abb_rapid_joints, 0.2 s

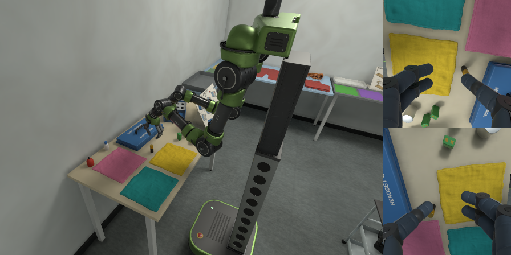R joints -17 5 104 -13 -71 -160, 542 -105 232, -1 0 -100, -100 5 1, 39, tips 0 -29 146, 12 28 146, -12 28 146. L joints -18 6 103 -13 -71 -161, 545 95 231, 0 0 -100, 100 2 0, 40, tips 0 29 146, 12 -28 147, -12 -28 147. Torso joints 808. Base. Camera -72 979 1014, 32 -77 -56, -91 -42 6
T_ROB_R: MoveAbsJ [-17.1,5.3,103.7,-13.4,-71.4,-160.1], vmax, fine, tool0;
T_ROB_R: g_MoveTo 39.5;
T_ROB_R: Set_thumb [0.0,-28.6,145.6];
T_ROB_R: Set_index [11.5,28.0,146.4];
T_ROB_R: Set_middle [-11.5,28.0,146.4];
T_ROB_L: MoveAbsJ [-17.8,5.9,102.9,-12.5,-70.9,-161.0], vmax, fine, tool0;
T_ROB_L: g_MoveTo 39.6;
T_ROB_L: Set_thumb [0.0,28.9,145.7];
T_ROB_L: Set_index [11.5,-27.8,146.6];
T_ROB_L: Set_middle [-11.5,-27.8,146.6];
Set_torso [808.3];
Set_base [0.0,0.0,0.0];

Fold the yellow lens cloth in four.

T_ROB_R: MoveAbsJ [-17.1,5.4,103.6,-13.4,-71.4,-160.1], vmax, fine, tool0;
T_ROB_R: g_MoveTo 39.9;
T_ROB_R: Set_thumb [0.0,-29.2,145.4];
T_ROB_R: Set_index [11.5,27.6,146.5];
T_ROB_R: Set_middle [-11.5,27.6,146.5];
T_ROB_L: MoveAbsJ [-17.8,5.9,102.8,-12.5,-70.8,-160.9], vmax, fine, tool0;
T_ROB_L: g_MoveTo 40.0;
T_ROB_L: Set_thumb [0.0,29.2,145.8];
Set_torso [798.0];
Set_base [0.0,-0.1,0.0];
